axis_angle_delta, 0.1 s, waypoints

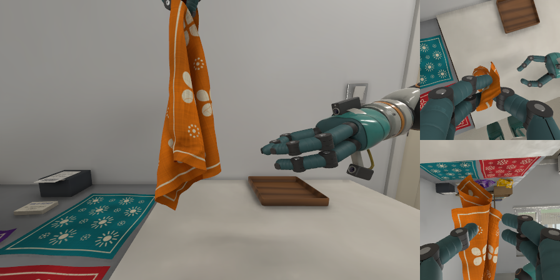R 432 -106 1032, -1 95 -30, -100 -1 0, 29, tips 0 -24 145, 12 23 147, -12 23 147. L 473 36 1264, 26 -18 -95, -36 -93 8, 0, tips 0 4 143, 12 -5 145, -12 -6 145. Base. Head 0 8. Camera 200 0 1083, 99 0 -14, 0 -100 0

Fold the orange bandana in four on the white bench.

right position: 0.0 0.0 -0.1; rotation: -0.13 0.07 -0.99 0.7; gripper: 3.0; thumb: 0.0 -0.1 0.0; index: 0.0 0.1 0.0; middle: 0.0 0.0 0.0
left position: -0.1 0.2 0.0; rotation: 0.17 -0.18 -0.97 12.2; thumb: 0.0 -0.9 -0.5; index: 0.0 0.8 -0.4; middle: 0.0 0.8 -0.3
base: -0.1 -0.1 0.0
head: 0.0 -0.2
